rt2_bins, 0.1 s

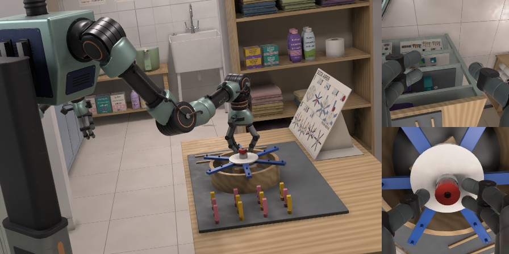R 536 -364 133, 0 0 -100, -14 99 0, 36, tips 0 -27 145, 12 26 147, -12 27 146. L 417 279 175, 25 0 -97, 79 58 20, 54, tips 0 36 145, 12 -35 147, -12 -35 146. Base. Camera -959 -1310 789, 75 59 -30, 58 -80 -12

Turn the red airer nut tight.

0 128 128 128 128 128 172 180 128 128 128 128 128 128 128 128 128 128 128 128 128 128 128 144 128 128 128 128 128 128 128 128 128 128 128 128
